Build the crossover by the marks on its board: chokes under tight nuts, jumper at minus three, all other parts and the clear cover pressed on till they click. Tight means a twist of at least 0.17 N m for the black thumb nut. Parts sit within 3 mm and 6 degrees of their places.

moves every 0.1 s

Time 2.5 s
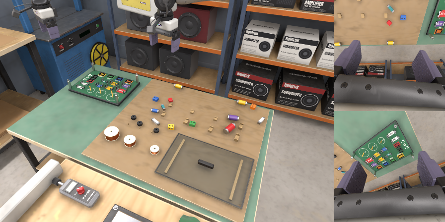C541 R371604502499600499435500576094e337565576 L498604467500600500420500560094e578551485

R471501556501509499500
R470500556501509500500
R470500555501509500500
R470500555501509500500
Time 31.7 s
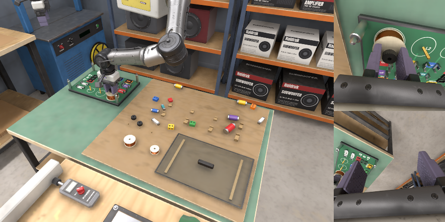C541 R337614564500600500468500595094e328569646 L431673487500600500406500533029e507605465

L500500500500438500500
L501501500500438500500e506514506
L500501501500439500500
L500500500500443500471
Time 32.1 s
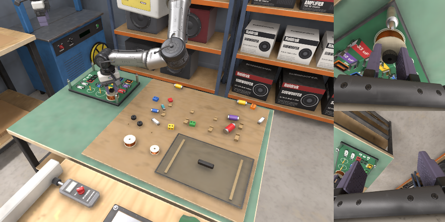C541 R337614564500600500468500595094e328569646 L431673487500600500414500449029e509611467

L500500500500463500500
L500500500500485500500
hold
L500500500500500500500
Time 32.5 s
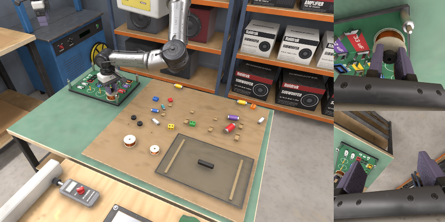C541 R337614564500600500468500595094e328569646 L431673487500600500428500431023e510614469

hold
L500500500500504500500
L500500500500523500500e497492496
L500500500500544500500
L500500500500556500500
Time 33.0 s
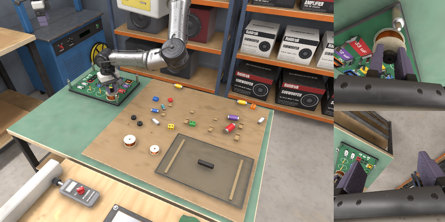C541 R337614564500600500468500595094e328569646 L431673487500600500410500456023e509611467

L500500500500558500500e494484493
L500500500500559500500
L500500501500559500500
L500500501500559500500
